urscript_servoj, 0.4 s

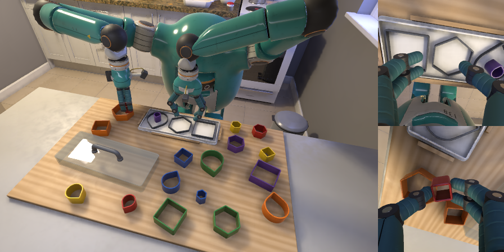R joints 125 85 -79 134 111 -88 49, 365 -202 957, 1 -1 -100, 89 46 0, 23, tips 0 -19 145, 12 21 146, -12 20 146. L joints 152 49 -102 121 -60 66 7, 355 15 953, 1 0 -100, 9 -100 0, 50, tips 0 34 145, 12 -33 147, -12 -33 146. Torso joints 387. Base. Camera 906 135 1424, -72 -14 -68, -23 97 4
servoj([2.1876, 1.4873, -1.3733, 2.3409, 1.9369, -1.5277, 0.8553]) # right
rq_move(209) # right
set_thumb([0.000, -0.019, 0.145]) # right
set_index([0.012, 0.021, 0.146]) # right
set_middle([-0.012, 0.020, 0.146]) # right
servoj([2.6477, 0.8478, -1.7800, 2.1128, -1.0485, 1.1530, 0.1236]) # left
rq_move(154) # left
set_thumb([0.000, 0.034, 0.145]) # left
set_index([0.012, -0.033, 0.147]) # left
set_middle([-0.012, -0.033, 0.146]) # left
set_torso([0.387])
set_base([0.000, 0.000, 0.0000])

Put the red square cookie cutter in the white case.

servoj([2.2833, 1.0661, -1.3874, 2.2260, 1.9426, -1.4703, 1.3767]) # right
rq_move(242) # right
set_thumb([0.000, -0.011, 0.142]) # right
set_index([0.012, 0.013, 0.144]) # right
set_middle([-0.012, 0.014, 0.145]) # right
servoj([2.6614, 1.2276, -1.9310, 2.2410, -1.1004, 1.2260, 0.1067]) # left
rq_move(153) # left
